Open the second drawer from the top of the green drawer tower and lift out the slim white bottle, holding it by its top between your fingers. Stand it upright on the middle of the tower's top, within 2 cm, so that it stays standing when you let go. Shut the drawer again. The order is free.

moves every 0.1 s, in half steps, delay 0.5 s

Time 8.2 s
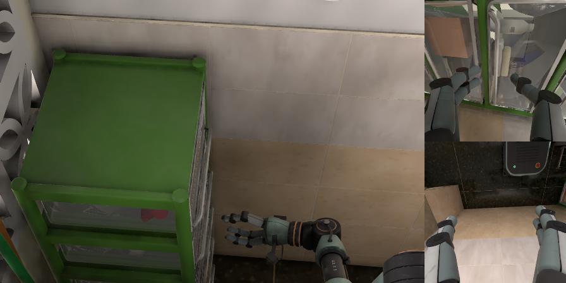C553 R719769404500600500400500508126t500425646i512574647m488574647e761696338 L505864451404517522483402504050t500534646i512467647m488467647e563816369

L451508493502488500500t500488500i500513500m500512500
L451508491502486500500t500497499i500503499m500502499
L455506494500488500500t500489497i500508498m500508498
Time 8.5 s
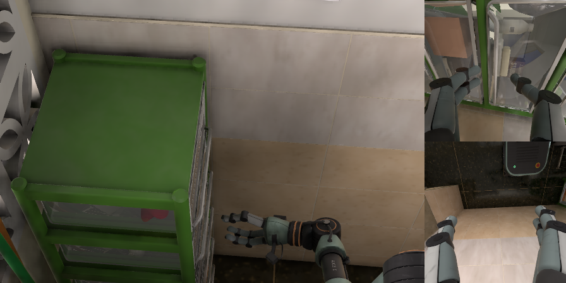C553 R719769404500600500400500508126t500425646i512574647m488574647e761696338 L505864451404517522483401504050t500534646i512467647m488467647e563816369

L464504498500490498500t500498499i500502499m500502499
L474502499500492498500t500490497i500509498m500508498
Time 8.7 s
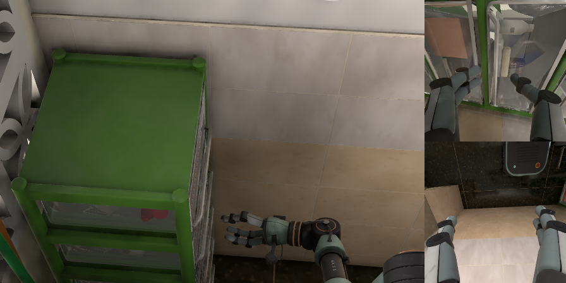C553 R719769404500600500400500508126t500425646i512574647m488574647e761696338 L504864451404517520483401504047t500533646i512469647m488468647e562815370

L486500499t500500502i500501501m500501501
L494498499t500497500i500502500m500502500
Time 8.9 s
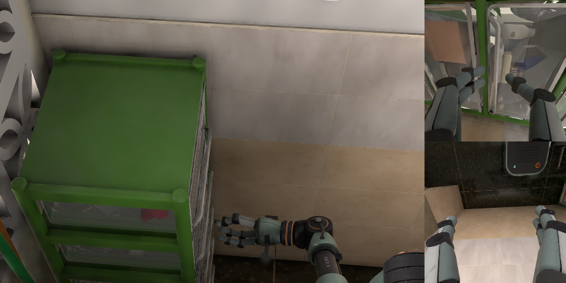C553 R719769404500600500400500508126t500425646i512574647m488574647e761696338 L499865450403517516483401503030t500524646i512477647m488477647e560814373

Lt500490496i500508497m500509497
Lt500502501i500499501m500500501
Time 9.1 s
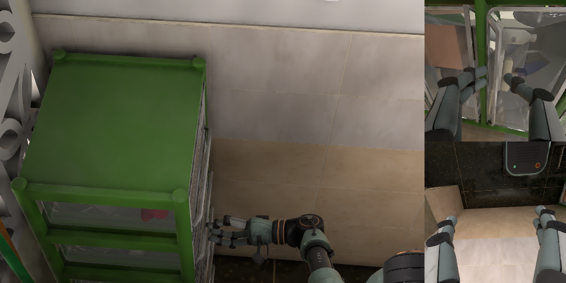C553 R719769404500600500400500508126t500425646i512574647m488574647e761696338 L494866450402517512483401502026t500522645i512480646m488478646e558813376

hold
Lt500507503i500495502
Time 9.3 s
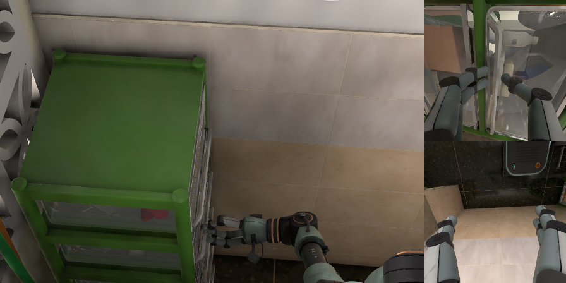C553 R719769404500600500400500508126t500425646i512574647m488574647e761696337 L491866450402517509483402501018t500518644i512483646m488482645e557812379

Lt500503501
Lt500496500i500505500m500505500
